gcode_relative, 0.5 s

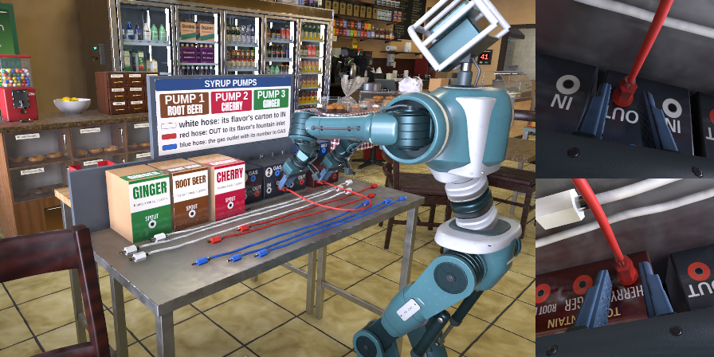R 628 -147 847, 58 0 -82, 0 100 0, 30. L 646 62 852, 57 0 -82, -2 100 -2, 30. Base. Camera -480 1197 1326, 71 -65 -27, -68 -74 2

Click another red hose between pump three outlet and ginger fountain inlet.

T1 G91 G1 X-39.0 Y-2.8 Z54.4 A0.1 B-0.1 C-14.7 S30.4
T2 G91 G1 X-34.9 Y59.2 Z52.7 A0.0 B0.2 C13.8 S30.4
